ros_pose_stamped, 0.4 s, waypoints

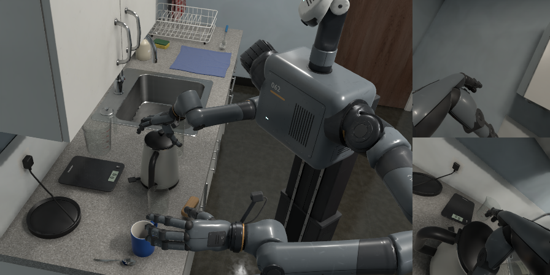R 280 -442 200, -1 -1 -100, 47 -88 0, 96, tips 17 -36 107, 32 130 106, 6 131 107, -21 131 104. L 573 97 457, 27 -93 -26, -92 -17 -35, 96, tips 17 13 122, 29 -106 123, 6 -107 125, -18 -107 121. Camera 928 632 1162, -50 -62 -60, -81 58 8
right_pose: {position: {x: 0.2801, y: -0.4416, z: 0.2005}, orientation: {x: 0.970, y: 0.241, z: -0.003, w: 0.003}}
right_gripper: {position: 0.0960}
right_thumb: {thumb_x: 0.0167, thumb_y: -0.0364, thumb_z: 0.1065}
right_index: {index_x: 0.0318, index_y: 0.1297, index_z: 0.1061}
right_middle: {middle_x: 0.0056, middle_y: 0.1314, middle_z: 0.1074}
right_ring: {ring_x: -0.0205, ring_y: 0.1307, ring_z: 0.1040}
left_pose: {position: {x: 0.5728, y: 0.0970, z: 0.4569}, orientation: {x: 0.538, y: -0.586, z: 0.543, w: 0.269}}
left_gripper: {position: 0.0960}
left_thumb: {thumb_x: 0.0169, thumb_y: 0.0126, thumb_z: 0.1220}
left_index: {index_x: 0.0291, index_y: -0.1060, index_z: 0.1235}
left_middle: {middle_x: 0.0056, middle_y: -0.1069, middle_z: 0.1246}
left_ring: {ring_x: -0.0180, ring_y: -0.1070, ring_z: 0.1210}

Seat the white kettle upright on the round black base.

right_pose: {position: {x: 0.2828, y: -0.4435, z: 0.1883}, orientation: {x: 0.971, y: 0.237, z: -0.003, w: 0.003}}
right_thumb: {thumb_x: 0.0167, thumb_y: -0.0367, thumb_z: 0.1062}
right_index: {index_x: 0.0319, index_y: 0.1302, index_z: 0.1065}
right_ring: {ring_x: -0.0206, ring_y: 0.1306, ring_z: 0.1042}
left_pose: {position: {x: 0.5728, y: 0.0962, z: 0.4573}, orientation: {x: 0.538, y: -0.586, z: 0.543, w: 0.269}}
